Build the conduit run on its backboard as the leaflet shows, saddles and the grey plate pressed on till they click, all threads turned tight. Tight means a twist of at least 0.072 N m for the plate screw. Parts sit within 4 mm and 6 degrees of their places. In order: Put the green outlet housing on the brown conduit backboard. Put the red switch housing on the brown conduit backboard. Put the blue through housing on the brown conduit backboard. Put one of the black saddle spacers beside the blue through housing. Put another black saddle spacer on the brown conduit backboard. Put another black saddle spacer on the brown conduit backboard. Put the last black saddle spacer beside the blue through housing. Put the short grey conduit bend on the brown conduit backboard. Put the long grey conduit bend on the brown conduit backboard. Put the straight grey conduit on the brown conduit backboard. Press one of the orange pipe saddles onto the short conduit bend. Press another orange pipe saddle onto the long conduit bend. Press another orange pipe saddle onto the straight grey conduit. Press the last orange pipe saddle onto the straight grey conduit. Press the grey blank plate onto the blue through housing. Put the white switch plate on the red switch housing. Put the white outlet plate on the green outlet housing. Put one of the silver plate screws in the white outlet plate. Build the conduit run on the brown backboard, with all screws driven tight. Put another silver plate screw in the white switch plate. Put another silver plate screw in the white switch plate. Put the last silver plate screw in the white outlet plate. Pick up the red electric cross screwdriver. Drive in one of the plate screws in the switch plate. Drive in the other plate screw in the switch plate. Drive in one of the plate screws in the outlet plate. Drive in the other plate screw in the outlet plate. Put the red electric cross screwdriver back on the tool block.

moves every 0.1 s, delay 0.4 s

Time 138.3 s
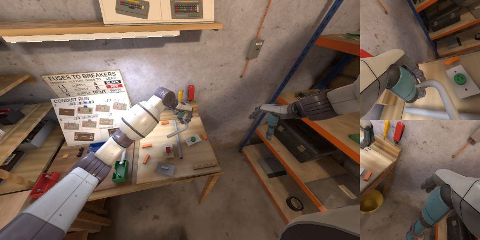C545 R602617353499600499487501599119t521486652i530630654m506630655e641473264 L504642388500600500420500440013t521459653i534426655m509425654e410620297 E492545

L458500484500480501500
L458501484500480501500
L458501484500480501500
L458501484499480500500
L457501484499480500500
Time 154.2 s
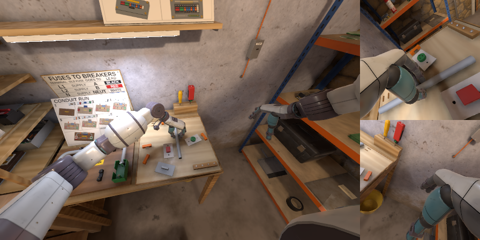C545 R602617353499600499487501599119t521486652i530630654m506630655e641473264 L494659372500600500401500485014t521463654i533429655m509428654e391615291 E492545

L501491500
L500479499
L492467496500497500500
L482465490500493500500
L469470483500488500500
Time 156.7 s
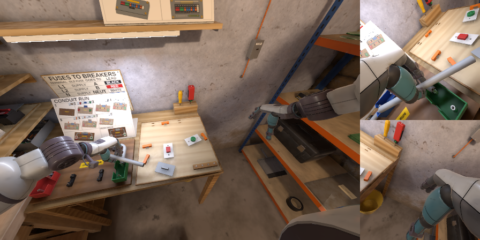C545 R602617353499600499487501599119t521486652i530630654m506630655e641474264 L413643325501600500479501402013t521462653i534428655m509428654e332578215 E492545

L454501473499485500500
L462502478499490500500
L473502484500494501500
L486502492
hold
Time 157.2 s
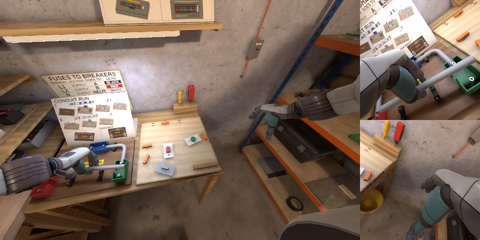C545 R602617353499600499487501599119t521486652i530630654m506630655e641473264 L388643311500600500511500401013t521462653i534428655m509428654e327540204 E492545

L499501500499500500500
L500500500
hold
hold
L500501501
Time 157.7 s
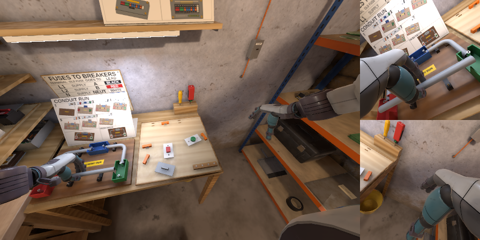C545 R602617353499600499487501599119t521486652i530630654m506630655e641473264 L379644305500600500519501402013t521462653i534428655m509428654e329524202 E492545

L500503502
L500505503500499500500
L500505503
L500505502
L501506501
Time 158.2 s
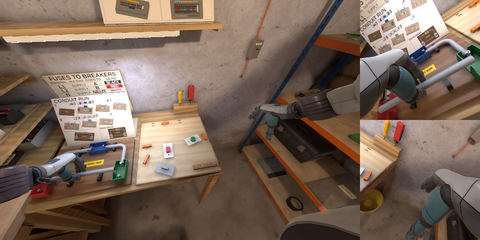C545 R602617353499600499487501599119t521486652i530630654m506630655e641473264 L379644305500600500519500402013t521462653i534428655m509428654e328524202 E492545

L501506500
L500506500
L499506501501500500500
L500506500
L500506500
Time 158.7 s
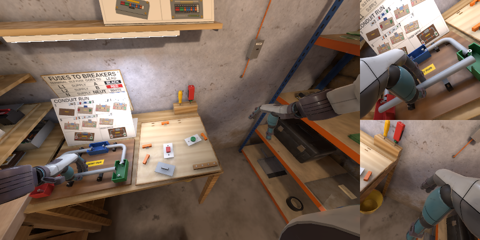C545 R602617353499600499487501599119t521486652i530630654m506630655e641473264 L379647306500600500520500402013t521462653i534428655m509428654e328528203 E492545

L500506500
L500506500
L500506500
L500506500
L500507500
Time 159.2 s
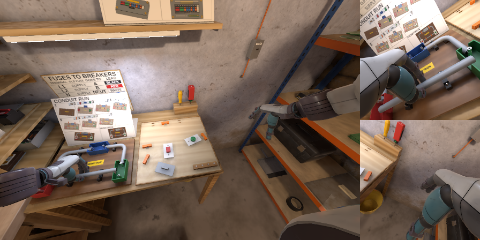C545 R602617353499600499487501599119t521486652i530630654m506630655e641473264 L379650307500600501520501402013t521462653i534428655m509428654e328531203 E492545

L501506500
L501506500
L500506500
hold
hold
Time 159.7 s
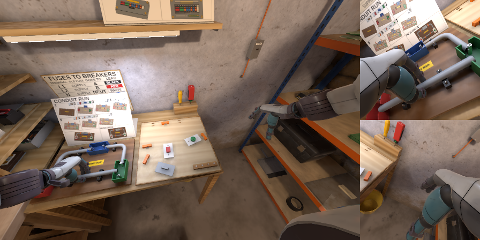C545 R602617353499600499487501599119t521486652i530630654m506630655e641473264 L379653307500600500520501402013t521462653i534428655m509428654e327535203 E492545

L500500500
hold
hold
hold
hold
hold
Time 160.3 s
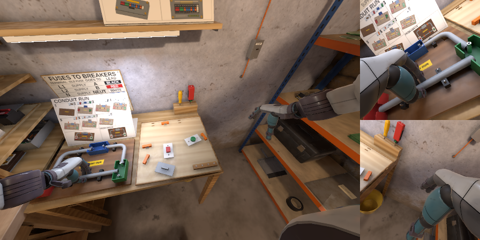C545 R602617353499600499487501599119t521486652i530630654m506630655e641473264 L379655307500600501520501402013t521462653i534428655m509428654e327537203 E492545

Lt503482495i498508497m499508497
Lt500498500i500501500m500501500
Lt500501500i500499500m500499500
hold
Lt500500499i500499500m500499500
Li500499500m500499500
Lt500504500i500495500m500495500
Lt500506499i500490499m500491499
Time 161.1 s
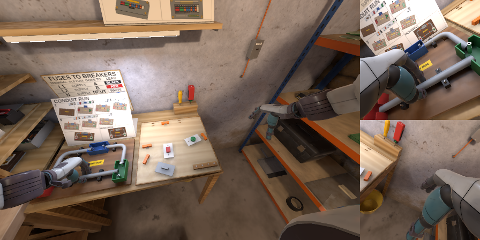C545 R602617353499600499487501599119t521486652i530630654m506630655e641473264 L379655307500600501520501402017t521464654i534427655m510427655e327536203 E492545

Lt500504500i500492500m500493500
Lt500499500i500496500
L500496500
L500488500
L499482500
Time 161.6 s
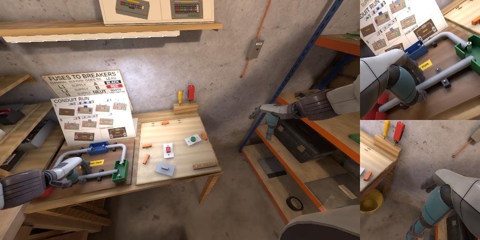C545 R602617353499600499487501599119t521486652i530630654m506630655e641473264 L379655307500600501520501402028t521468653i534420654m510420654e327537203 E492545

L500480500
L501485500
L500492500
hold
L499500500
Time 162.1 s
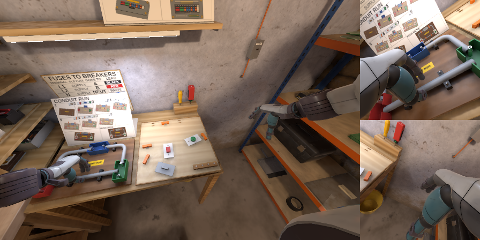C545 R602617353499600499487501599119t521486652i530630654m506630655e641473264 L379650307500600501520501402028t521466653i534418655m510418655e327532203 E492545

hold
hold
Lt500504501i499495502m499504498
Lt500517502i497480503m498518485
Lt500533501i493465501m498528462
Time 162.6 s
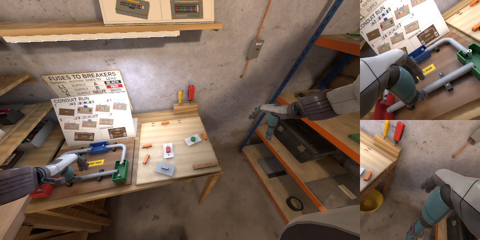C545 R602617353499600499487501599119t521486652i530630654m506630655e641473264 L379647306500600501520501402028t521466653i534418655m510418655e328528202 E492545

Lt501536499i490465497m499522448
Lt500531497i491473495m501508458
hold
Lm501499492
hold
L501499501t500496501i499501500
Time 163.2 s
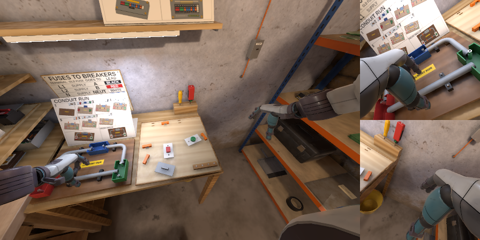C545 R602617353499600499487501599119t521486652i530630654m506630655e641473264 L379647307500600501520501402060t521496655i527384657m507446616e328528202 E492545

L508496503500501500500t500492501i499504501
L518491506500502500500t500489501i500507502
L532491512500505500500t500489500i500510501
L544493516500509500500t500489500i500511501
L551497519499511500500t500489500i500510500
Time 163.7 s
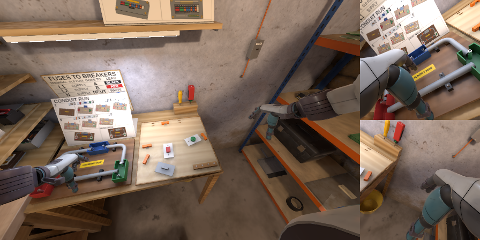C545 R602617353499600499487501599119t521486652i530630654m506630655e641473264 L379647307500600501520501402084t521512652i522371653m509445593e328528202 E492545

L552498520500511500500t500489500i500510500
L552500520500511500500t500493500i500510500
L553499520501511500500t500495500i500510500
L554499520500511500500t500497500i500505500
L554500520500511500500t500501500i500501500
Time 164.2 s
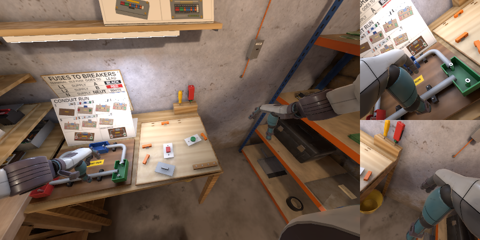C545 R602617353499600499487501599119t521486652i530630654m506630655e641473264 L396643313500600500509500400059t521495653i521385655m509445593e327548204 E492545

L553501520500511500500t500493500i500507500m500500499e526558539
L553502519500511500500t499500500i500501500m500501500e527550541
L551504519501511500500t500496500i500504500
L549508517500510500500t500501500i500498500m500500501
L537509514500507500500
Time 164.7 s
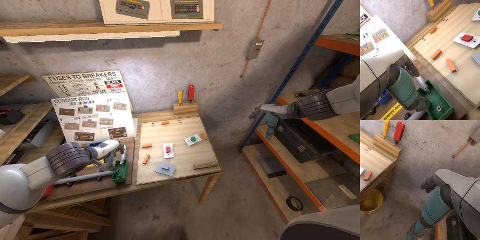C545 R602617353500600499487501599119t521486652i530630654m506630655e641473265 L422643322500600500490500401045t522487653i521397655m509445593e336589217 E492545

L523510509
L511508503501501499500t500501500
L503504500
hold
hold
